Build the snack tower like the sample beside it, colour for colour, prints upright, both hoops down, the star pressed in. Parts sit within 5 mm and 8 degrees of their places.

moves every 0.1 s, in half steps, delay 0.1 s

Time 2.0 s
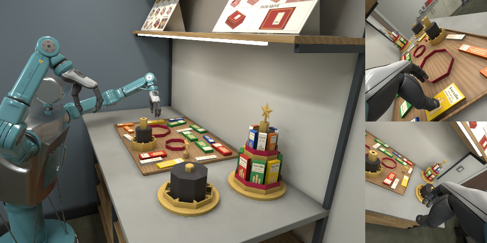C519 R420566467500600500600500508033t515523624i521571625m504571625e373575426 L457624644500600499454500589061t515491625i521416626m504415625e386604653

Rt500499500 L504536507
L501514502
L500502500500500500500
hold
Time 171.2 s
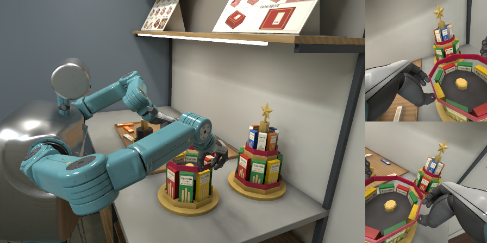C519 R525601435485594532587497550030t513525624i520570626m504571625e460571357 L496601473526594478429503430031t515476624i521429625m504429625e446557536

R496498507493496496500 L497512503494498493500
R497496509492496494500 L497514503492498494500
R496496507494498495500 L497510503
L499506502498500499500
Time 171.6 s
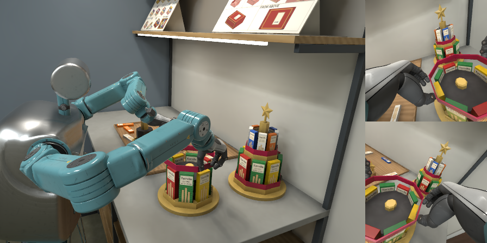C519 R524601436487595528586496551030t513525624i520570626m504571625e461570358 L495602473529592475430503429031t515476624i521429625m504429625e446558537

hold
L502500499
hold
hold
R498508501 L502504499
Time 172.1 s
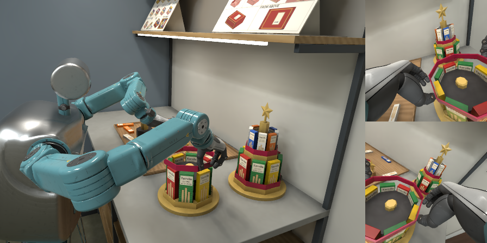C519 R524600436488596527586496551030t513525624i520570626m504571625e461570358 L495603473529592474430502429031t515476624i521429625m504429625e446558538

R498514501e494498495 L502510499
R498514499501500502500 L504512499500502500500
R499510498 L503512497
R501512498 L505512496
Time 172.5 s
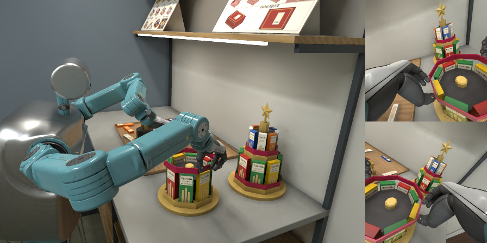C519 R524602436488596527586496551030t514525624i520570626m504571625e460569358 L495605473529592474429502429031t515476624i521429625m504429625e446559538

R501512498 L505512494
R500514500503500503500 L503508497502500501500
R498518501506500505500 L502506499505500503500
R499520502507500504500 L502506499506500505500
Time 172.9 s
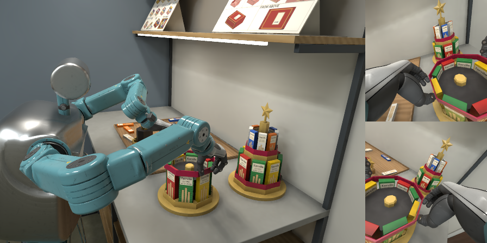C519 R525605435487595528586497551030t513525624i520570626m504571625e460571357 L495607472528593475429503429031t515476624i521429625m504429625e447560537

R499516502505500503500 L500506500506500505500
R499510502503500503500
hold
hold
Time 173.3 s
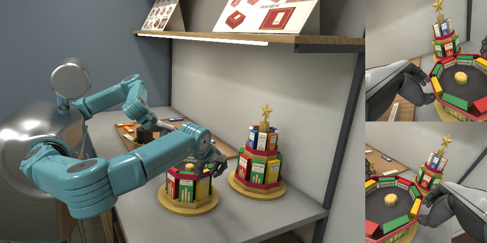C519 R525608435485594531586497550030t513525624i520570626m504571625e460573357 L495608472526594478429503429032t515476624i521429625m504429625e447560536

hold
R499520502 L502520499
R499542502 L502544499
R499562502 L502562499
R497570503 L502570499e512530499
